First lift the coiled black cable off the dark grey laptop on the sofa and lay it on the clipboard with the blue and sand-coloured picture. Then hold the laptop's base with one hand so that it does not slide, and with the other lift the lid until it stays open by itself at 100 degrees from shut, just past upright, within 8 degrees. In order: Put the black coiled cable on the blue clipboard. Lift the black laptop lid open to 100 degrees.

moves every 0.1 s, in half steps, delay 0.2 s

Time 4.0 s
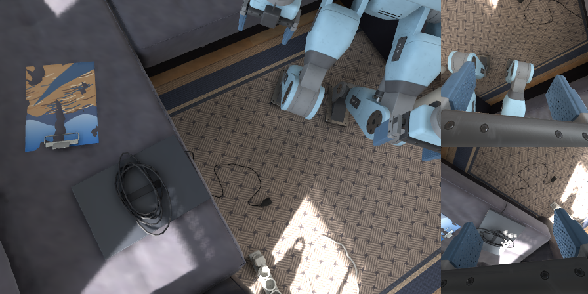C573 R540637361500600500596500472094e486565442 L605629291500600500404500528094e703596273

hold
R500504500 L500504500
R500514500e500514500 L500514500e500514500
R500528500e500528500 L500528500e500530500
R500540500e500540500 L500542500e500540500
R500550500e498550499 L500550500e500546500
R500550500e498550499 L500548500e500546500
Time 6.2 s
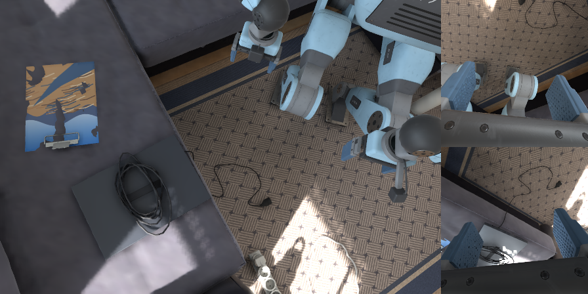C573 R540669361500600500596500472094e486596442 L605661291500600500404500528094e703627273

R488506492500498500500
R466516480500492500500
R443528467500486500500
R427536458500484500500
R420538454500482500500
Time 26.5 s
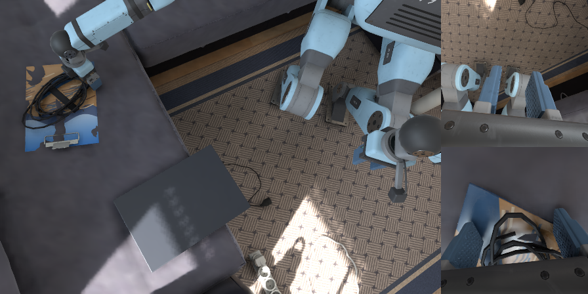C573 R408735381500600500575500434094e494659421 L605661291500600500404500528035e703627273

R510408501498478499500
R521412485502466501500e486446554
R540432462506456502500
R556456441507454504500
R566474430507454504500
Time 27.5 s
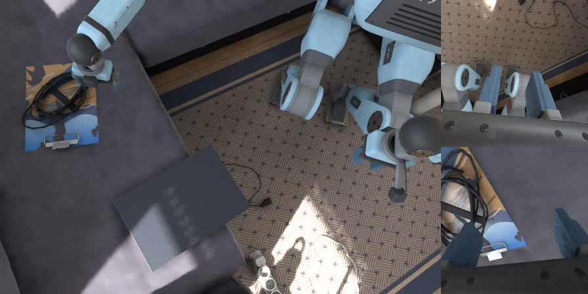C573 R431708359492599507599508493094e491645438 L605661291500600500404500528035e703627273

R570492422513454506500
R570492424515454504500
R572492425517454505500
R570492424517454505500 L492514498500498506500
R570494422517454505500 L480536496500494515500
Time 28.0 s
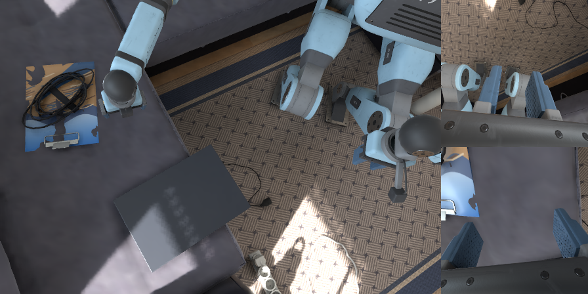C573 R451706338483598514592511539094e491650427 L605661291500600500404500528035e703627273

R570494422517456505500 L469560493502492523500
R572496423520456504500 L459578490501490532500
R572496425524456503500 L453586489502486536500
R572498425526458503500 L453590489502486536500e517570520
R570498424526458503500 L453588489500488537500
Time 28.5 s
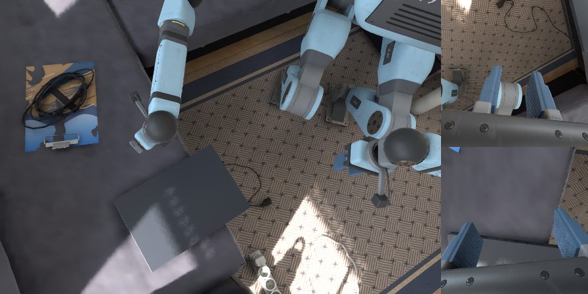C573 R471704316471593521565503576094e494658408 L597676290480598500404480521035e705638275

R570498424526458503500 L453588489500486537500
R570498424527460501500 L453588489502486538500
R570498422529460502500 L453588489502486538500e507576540
R570500424529460502500 L453586489502486538500e502572542
R572500425531462501500 L454586487500488537500e496572549
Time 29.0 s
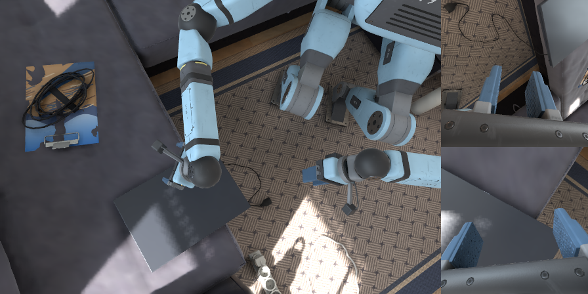C573 R491703295458585531531481593094e502662383 L584700286448585497415448509035e708659283

R572500425535464500500e550476398 L454586487500488535500e489570553
R572502425538464498500e549456394 L453586489501488534500e480564557
R572502425538466498500e560452394 L451582488501488534500e471558558
R570502424536468498500e575462399 L449574488500486535500e459552561
R564510429536468498500 L448564487500486535500e450540558
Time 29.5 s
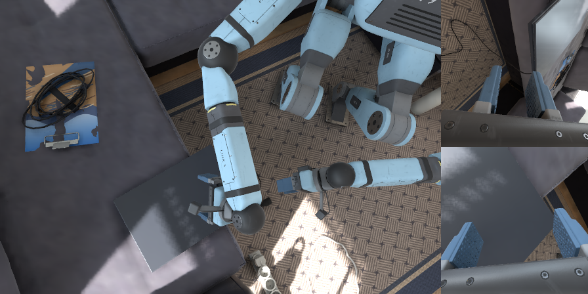C573 R510704274445573540497450586094e515657355 L570724283424564491436423499035e705677297

R557526439536466498500 L446556486501488534500e438522549
R541548460534470497500 L449542488500490527500e435504531
R518568482530476498500 L461530491501492517500e443490517
R502570499521484498500 L469520491500496508500
R499558504513490498500 L475512493
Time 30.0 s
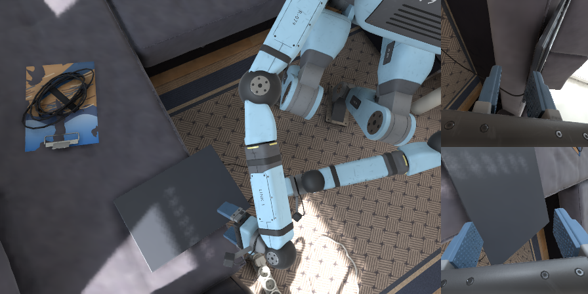C573 R525711258433559546474424559094e540652332 L556739280410540482461408493035e690685309

R499542504507494498500 L483506495
R499532502 L492502498
R499522502 L499500498
hold
hold
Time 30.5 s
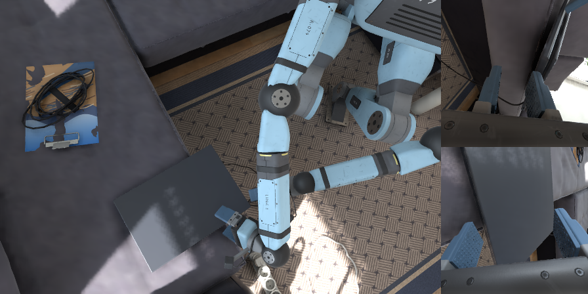C573 R525724258431555547469419550094e553657328 L551742279409537481463407493035e680680310

hold
R497500503 L495500496
R496500507 L492498493
R495500509 L491498495
R496500507 L491498495
R496500507 L493500496
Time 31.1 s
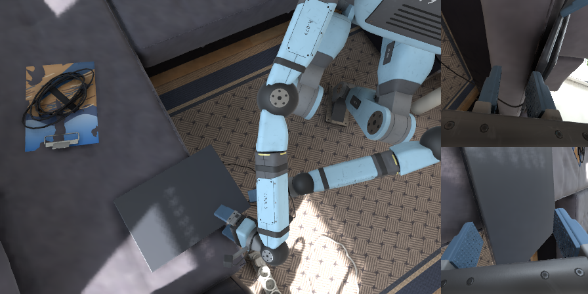C573 R524724259431556546469419550094e552658329 L550742278409538481463407493035e678678309

R496500507 L497500497
R496500505
R494500507
R494496507
R494490507
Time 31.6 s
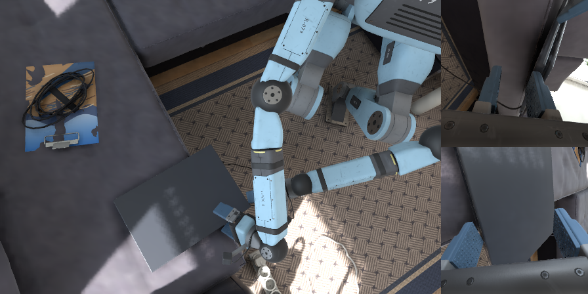C573 R524724261431556546468420550094e548658331 L549741277409537481463407493035e676676309

R494480505
R497470503
R494464505
R494458507 L500498500
R493458508 L501492502
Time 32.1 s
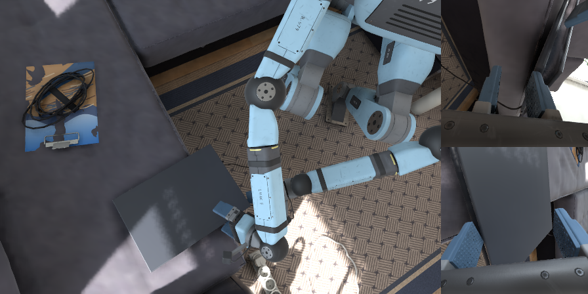C573 R523720261431556546468420551094e544657332 L549742277409537481463407493035e676676309

R493462508 L505484504
R494466507e476478504 L507476504
R494472505e479474500 L502472501
R494480505e485482500 L490480493
R494488505e490488499 L479496486
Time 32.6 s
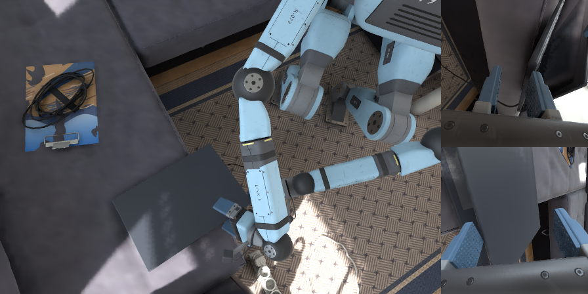C573 R523711263431556546468420550094e535652335 L550738278409538481463407493035e680679309

R495492503e494490498 L474500482
R495492503e494492498 L476498481
L485496485
hold
hold
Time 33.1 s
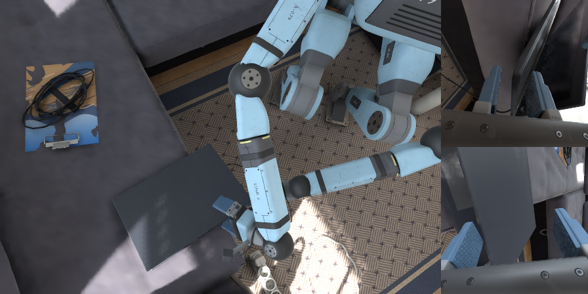C573 R522707264431556546468420550094e533649334 L545736274409537481463407493035e671670307

R498498501
L499502502500500500494
L497504503500498500500
L494504505
L494502505500500500494
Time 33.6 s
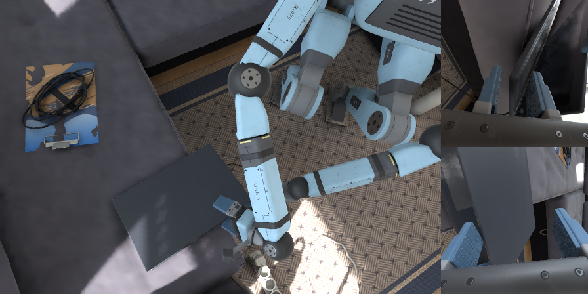C573 R522707264431556546468420550094e533649335 L544736273409538481463407492034e669669307

R498494501
R496480505499498502500e483474501 L500500500500500500494
R492462512499496504500e465452505
R486448519497494503500e451444513 L500500500500500500494
R482444526493492502500e439440524
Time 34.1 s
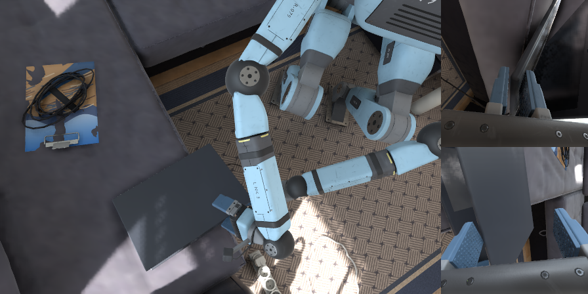C573 R521705264430555545468419550094e531646335 L543736274409537481463407492018e668669308

R477440535487492501500e429430536
R473442544484494497500e427422545
R469444551481496494500e429416550
R466444555481496493500e434408554
R462448558482498491500e437418565
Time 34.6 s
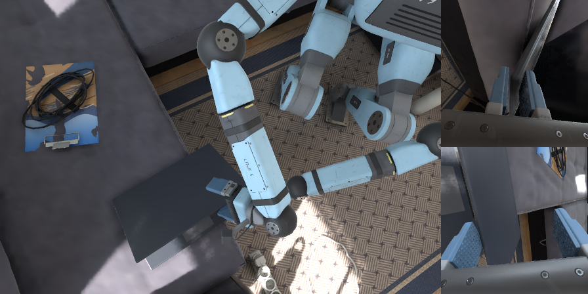C573 R516690273427560533464426557094e514628342 L543736274409536481464407492018e668669308

R462452560482502489500e441446575
R461458562484502489500
R459462563484500489500
R458468567484500489500
R457472569484502489500
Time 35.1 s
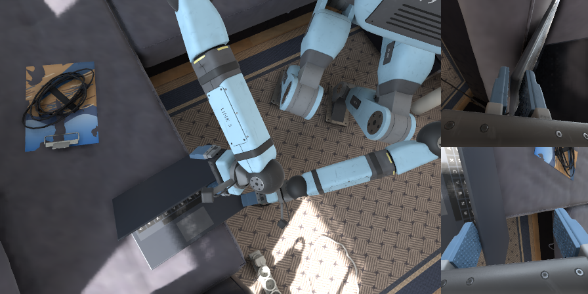C573 R506676289433572520457441568094e497610362 L543736274409536481464407492018e668669309

R455480570484502489500
R455486570482500489500
R454492572482500489500
R454498572484500491500
R458504567486500492500
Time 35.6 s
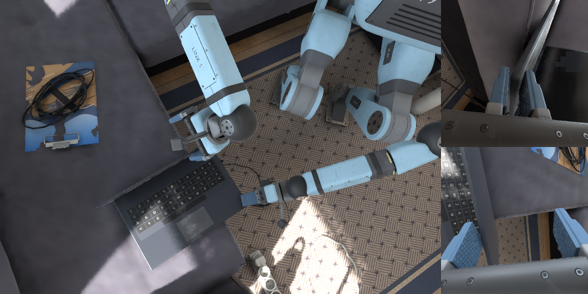C573 R494670308442581507451459577094e485608391 L543736274409536481464407492018e668669309

R459508561486500492500
R467510551490500493500
R477510537493500496500
R488506519
hold
